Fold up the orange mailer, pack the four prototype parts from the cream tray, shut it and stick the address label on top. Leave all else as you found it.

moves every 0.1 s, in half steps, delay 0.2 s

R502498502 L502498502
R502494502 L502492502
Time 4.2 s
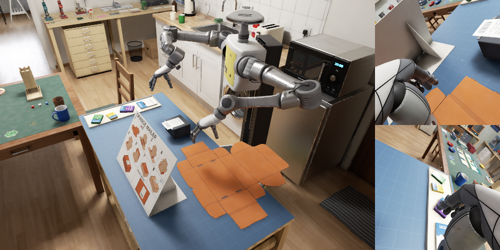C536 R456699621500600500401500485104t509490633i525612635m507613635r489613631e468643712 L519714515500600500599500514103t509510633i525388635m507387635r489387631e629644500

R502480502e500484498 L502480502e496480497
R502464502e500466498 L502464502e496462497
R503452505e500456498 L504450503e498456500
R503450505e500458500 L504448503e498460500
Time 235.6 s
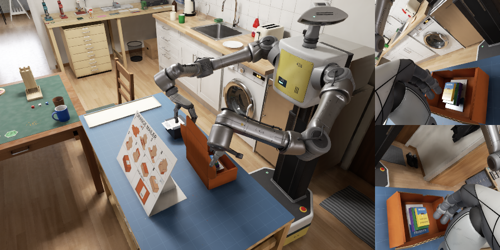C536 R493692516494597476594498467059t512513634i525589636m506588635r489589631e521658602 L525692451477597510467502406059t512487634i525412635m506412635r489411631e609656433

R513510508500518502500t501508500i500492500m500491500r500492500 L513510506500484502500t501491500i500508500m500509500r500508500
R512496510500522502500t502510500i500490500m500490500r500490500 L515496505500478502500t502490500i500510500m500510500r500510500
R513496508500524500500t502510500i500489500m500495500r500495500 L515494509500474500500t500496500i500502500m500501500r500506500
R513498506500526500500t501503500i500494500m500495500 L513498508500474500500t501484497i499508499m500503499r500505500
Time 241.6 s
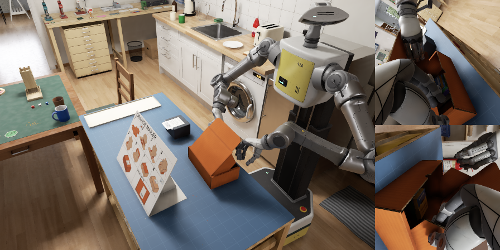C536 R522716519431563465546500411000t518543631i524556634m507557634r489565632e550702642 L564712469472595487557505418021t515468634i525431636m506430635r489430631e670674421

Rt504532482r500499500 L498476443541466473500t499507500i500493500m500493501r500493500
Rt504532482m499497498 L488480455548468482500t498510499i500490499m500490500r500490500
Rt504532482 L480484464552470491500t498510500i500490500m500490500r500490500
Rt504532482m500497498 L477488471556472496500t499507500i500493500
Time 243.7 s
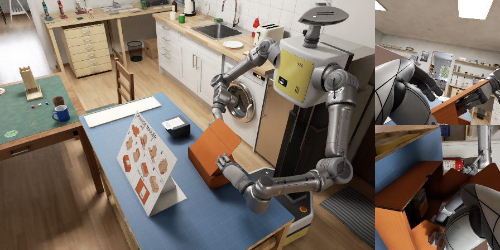C536 R522716519431563465545500411000t518543631i524556634m506557634r489564632e551703642 L544706462501538592580555477048t513482634i525417636m506417636r489416631e644694436

Rt504532483
Rt504532483
Rt504532483i495473483 L496498509500502500500t500501500i500499500m500499500r500499500
Rt504532483 L478496531500504500500t500502500i500497500m500497500r500498500
Rt504532483r500500501 L467498545t501496500i500503500m500503500r500502500
Rt504532483 L479502539504496503500t501494500i500505500m500506500r500505500
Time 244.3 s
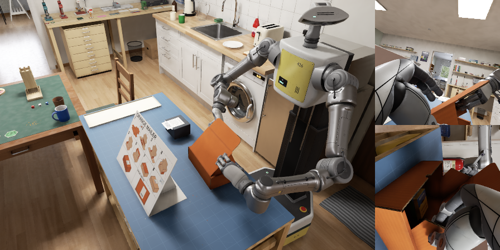C536 R522716519431563465545500411000t518543631i524556634m506557634r489564632e551703642 L544705462501538592580555476049t513482634i525417636m506417636r489416631e643694436

Rt504532483 L496504524508492503500i500507500m500508500r500507500
Rt504532483r500498500 L503504517508490503500t500499500i500506500m500506500
Rt504532482m500498499r499497499 L501506516509488506500i500507500m500506500r500506500
Rt504532482 L499504518509488506500m500506500
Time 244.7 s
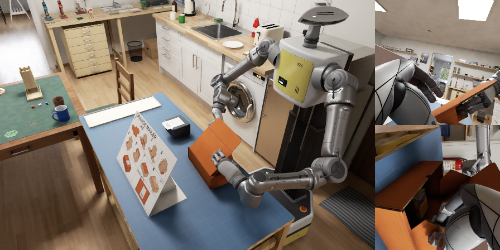C536 R522716519431563465546500411000t518543632i524555634m506557634r489564633e551703642 L539706469500536593580556479042t514479634i525421636m506421636r489420631e641697439

Rt504532482 L497502516509490504500i500507500m500507500r500506500
Rt504532482r500500501 L496500513509490504500i500506500m500506500r500507500
Rt504532482 L494500513509488504500i500506500m500506500r500505500
Rt504532483r500499500 L494496511509488506500i500506500m500506500r500505500e506514511
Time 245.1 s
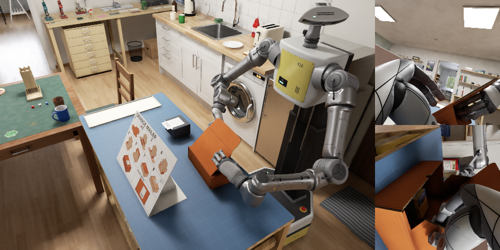C536 R522716519431563465546501411000t518543631i524555634m506557634r488562632e551703642 L538707472491530595579560489037t513482634i525428636m506429636r489426631e645701442

Rt504532483r500497499 L495496507507490505500i500506500m500506500r500505500e504510509
Rt504532483 L495496505i500506500m500506500
Rt504532483 L497496504i500506500m500506500r500505500
Rt504532483r500499500 Li500506500m500506500r500505500
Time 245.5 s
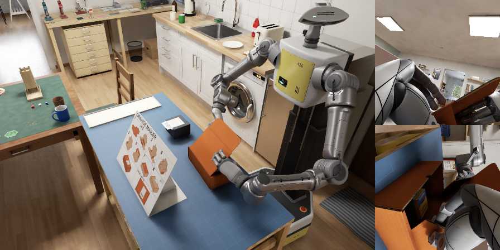C536 R522716519431563465546501411000t518543631i524555634m506557634r489562633e550703642 L537706473483524596578563498029t513482635i525436636m506437636r489434631e647704445

Rt504532483 L499496504t501492499i500502499m500501499r500505500
Rt504532483 Lt502481497i499506497m500502498r500507500
Rt504532483 Lt503467492i497512494m500505496r500506500
Rt504532483 Lt505457484i496519490m500510494r500505500
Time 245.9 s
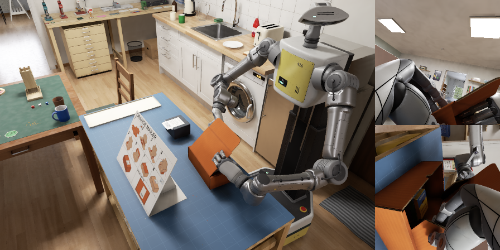C536 R522716519431563465545500411000t518543631i524555634m506557634r489561633e550703642 L536706473482523596578563499022t513482634i525443636m506443636r489440631e647705445

R502498502500500500500t504531483 Lt503466486m499510494
Rt504531483m500498500 Lt503468486i496521490m499513494r500507497
Rt504531483 Lt502468486m499514494r500508496
Rt504531483 Lt502467485
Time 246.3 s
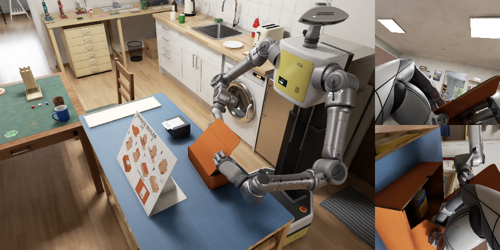C536 R522715519431563465545500411000t518543631i524556634m506558634r489561633e551703642 L536706473482523596578563499002t516466632i524448633m507446633r489445632e647705445

Rt504530485i496475485m500498499 Lt503465485r501504498
Rt502515494i498487494m500499500 Lt502464484
Rt500499500i501500500m500500499 Lt502464484
Ri500501500m500501500r500501500 Lt502464484
Rm500501500 Lt502464484
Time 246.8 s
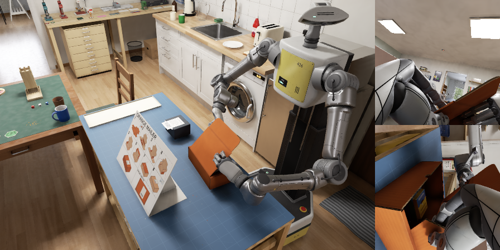C536 R522715519431563465545500411000t517543632i524556634m506558635r489561633e551703642 L536706473482523596577563500002t516467633i524450634m504447634r489448630e647705445

Rt500500499i499500499m500501500r500502500 Lt501464484
Rt500499500i500501500m500502500r500503500 Lt501464484
Rt499495500i500506500m500506500r500506500 Lt501464484
Rt498490502i500511501m500509501r500509499 Lt501464484
Ri501510501m500508501r500506499 Lt500464484m501513493
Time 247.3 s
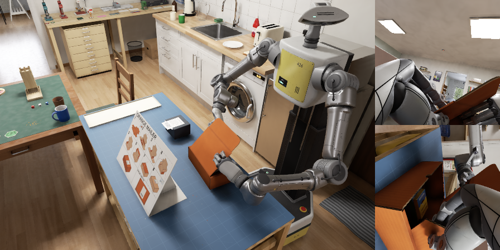C536 R522716519431563465545500411002t517541631i524558634m506559634r489563632e551703642 L536706473482523596577563500002t516467633i524450634m504447634r489448630e647705445

Rt499496502 Lt500464484
R517494509506498491500i501501500 Lt500465484
R542490524516494480500 Lt500464484m499511494
R550486539519496471500 Lt500464484
